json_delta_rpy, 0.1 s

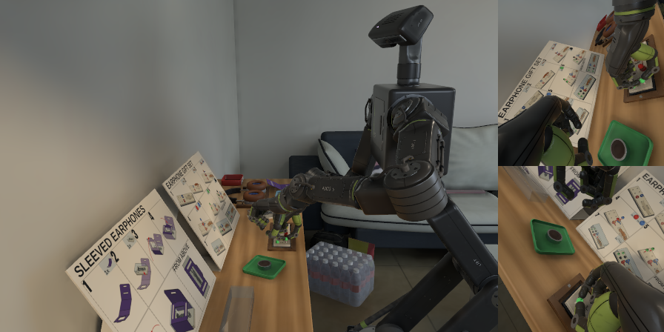R 384 73 19, 7 3 -100, 90 43 8, 0, tips 17 35 106, 19 56 108, 7 44 69, -9 41 61, -22 40 55. L 436 221 109, 34 0 -94, -62 75 -22, 7, tips 18 -31 107, 18 -63 108, 6 -43 74, -10 -40 66, -21 -40 59. Base. Camera 310 1217 567, 15 -96 -25, -99 -15 -3

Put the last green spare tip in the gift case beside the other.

{"right": {"position": {"x": 0.4, "y": 0.4, "z": -1.6}}}
